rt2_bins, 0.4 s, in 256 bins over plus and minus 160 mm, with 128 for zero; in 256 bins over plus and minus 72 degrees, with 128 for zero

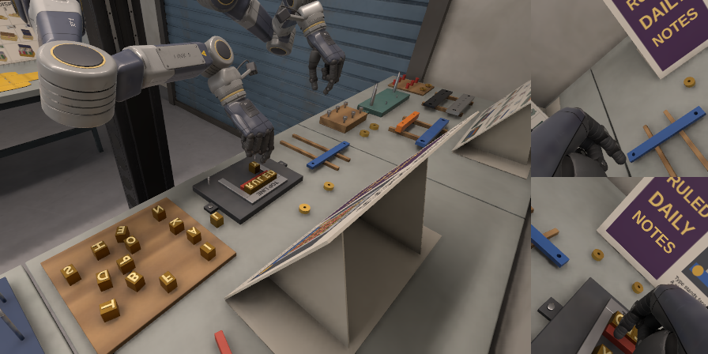R 412 32 915, 0 0 -100, 100 9 0, 14, tips 15 27 124, 15 67 125, 6 45 64, -10 43 57, -22 41 52. L 414 283 1022, -3 1 -100, -100 2 3, 9, tips 15 -29 124, 15 -64 125, 6 -43 74, -10 -40 66, -21 -39 60. Base. Camera 825 -433 1305, -51 63 -59, 75 66 5

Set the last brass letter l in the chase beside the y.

0 145 75 136 128 128 124 217 129 128 129 128 128 128 128 127 135 128 125 132 129 127 132 128 128 128 128 128 128 230 128 128 128 128 128 128 128 128 128 128 128 128 128 128 128 128 128 128
